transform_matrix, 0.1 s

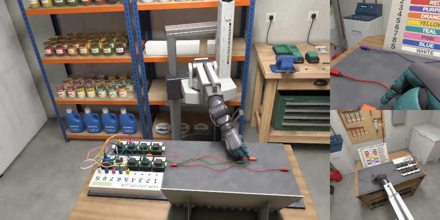R 752 64 48, 12 55 -82, 98 -21 0, 7, tips 15 30 122, 15 66 123, 6 37 87, -9 31 79, -18 32 70. Base. Camera 1678 -335 925, -84 4 -54, 9 99 -7
matrix: 0.174 0.978 0.118 0.752 0.806 -0.211 0.553 0.064 0.566 -0.001 -0.825 0.048; gripper: 0.007; thumb: 0.015 0.030 0.122; index: 0.015 0.066 0.123; middle: 0.006 0.037 0.087; ring: -0.009 0.031 0.079; little: -0.018 0.032 0.070
base: 0.000 0.000 0.000

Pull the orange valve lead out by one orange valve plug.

matrix: 0.173 0.977 0.121 0.753 0.802 -0.211 0.559 0.065 0.572 0.001 -0.820 0.046; gripper: 0.006; middle: 0.006 0.036 0.086; ring: -0.009 0.031 0.078
